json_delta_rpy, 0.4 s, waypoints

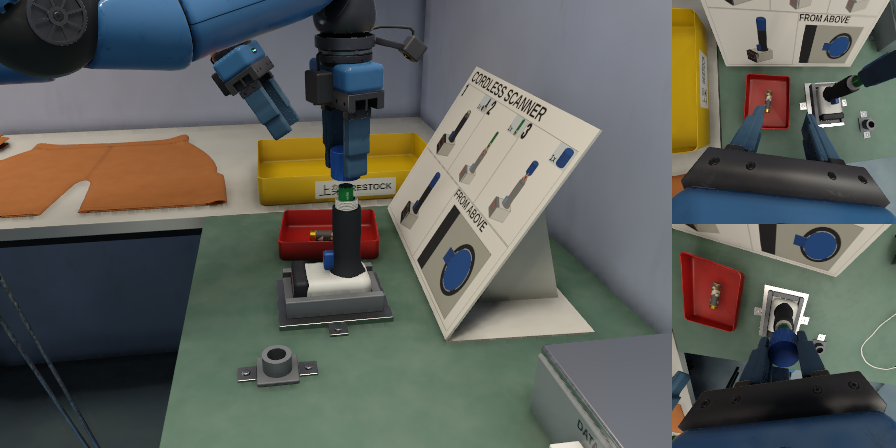R 551 24 205, 0 0 -100, 27 -96 0, 36. L 502 194 215, 51 -20 -84, -36 -93 0, 54. Base. Camera 377 -628 427, 22 88 -42, 97 -24 -1

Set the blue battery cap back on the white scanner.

{"right": {"position": {"x": 0.4, "y": 1.0, "z": -4.3}, "rotation": {"roll": 0.2, "pitch": 0.0, "yaw": 0.1}, "grip": 0.00}, "left": {"position": {"x": 0.3, "y": -0.5, "z": -0.2}, "rotation": {"roll": 0.1, "pitch": 0.0, "yaw": 0.0}}, "base": {"forward": 0.2, "left": 0.0, "turn_left": 0.0}}
